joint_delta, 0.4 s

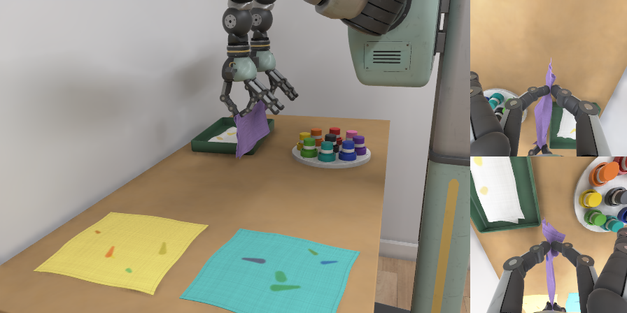R joints 116 20 -112 118 -68 16 0, 431 -61 187, 0 0 -100, -99 -11 0, 0, tips 0 -6 144, 23 102 129, 0 11 146, -23 102 129. L joints 118 32 -113 127 -70 14 9, 412 129 188, 0 1 -100, 99 11 0, 0, tips 0 12 144, 23 -104 128, 0 -5 143, -23 -106 126. Torso joints 758. Base. Camera -67 1122 443, 42 -84 -33, -90 -44 -4

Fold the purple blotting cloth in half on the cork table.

R516595465540491487424500t500509496i500501499m500491497r500500500 L480399528451515503565500t500488495i500499499m500510495r500500500 B500500500
